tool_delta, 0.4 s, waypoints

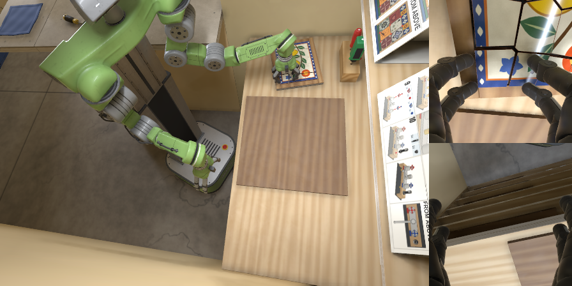R -225 1078 318, 0 100 0, 38 0 93, 126, tips 18 -74 147, 18 74 147, -18 74 147, -18 -74 147. L 151 1132 809, 8 100 0, 100 -8 3, 58, tips 19 37 147, 18 -38 147, -18 -36 146, -18 35 146. Base. Camera 2050, -17 91 39, 98 18 0

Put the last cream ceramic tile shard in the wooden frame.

R500500500 L500504500500500500502t500501500i500500500m500498500r500502500 B500500500
